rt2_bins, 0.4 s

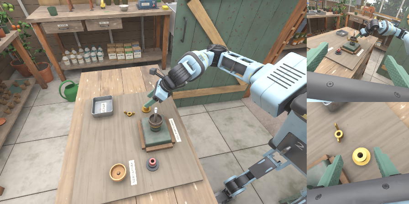R 465 -553 85, 51 -35 -79, -59 -81 -2, 60. L 413 92 293, 15 -99 -7, -99 -15 0, 110. Base. Camera 677 -74 604, -31 -63 -71, -90 44 1

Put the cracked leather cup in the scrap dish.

0 114 177 175 122 120 157 69 128 128 128 128 128 128 0 128 128 128
